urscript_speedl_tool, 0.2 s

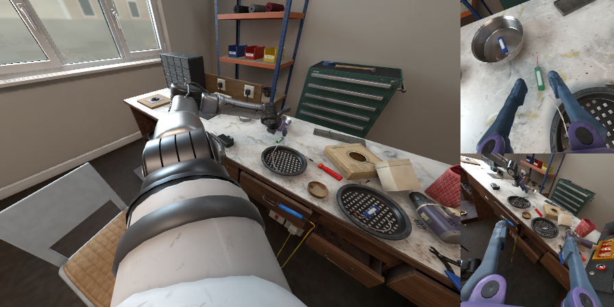R 363 254 -47, 4 25 97, 100 -6 -3, 100. L 255 420 682, 48 70 52, 74 -1 -67, 40. Camera 495, 0 64 77, 100 0 0

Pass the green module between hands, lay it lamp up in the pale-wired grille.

speedl(in_tool([0.000, 0.000, 0.000, 0.00, 0.00, 0.00]), a=5) # right
rq_move(0) # right
speedl(in_tool([-0.002, 0.004, -0.003, 0.00, 0.00, 0.00]), a=5) # left
rq_move(153) # left
